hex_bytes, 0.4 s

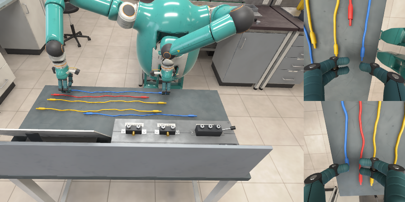R -408 664 728, -1 100 0, 0 0 -100, 20, tips 0 -19 130, 12 18 131, -12 18 131. L 102 656 732, 3 100 0, 0 0 100, 20, tips 0 19 129, 12 -18 131, -12 -18 131. Base. Camera 704, 3 71 70, 100 -5 0

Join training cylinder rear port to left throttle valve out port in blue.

7B06FF88F7FF81A7A4D688008008008008008008008008008FA8FE8CE7F27FE7F3D6F800800800800800800800800800800800800
